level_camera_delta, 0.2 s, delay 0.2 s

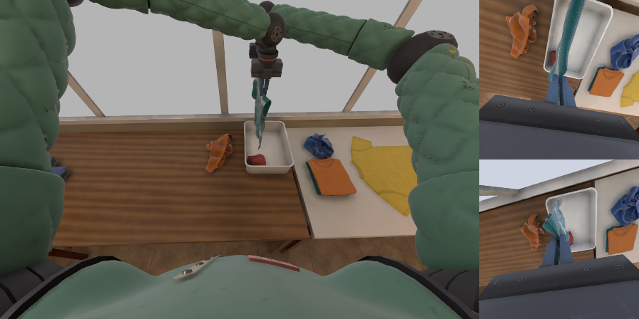R 97 363 798, -1 100 0, 100 1 2, 5. L 98 363 630, 0 100 0, 100 0 2, 5. Base. Head 0 52. Camera 794, 0 80 61, 100 0 0

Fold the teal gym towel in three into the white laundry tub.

R500500500500500500499 L500500500500500500495 B500500500 E500499
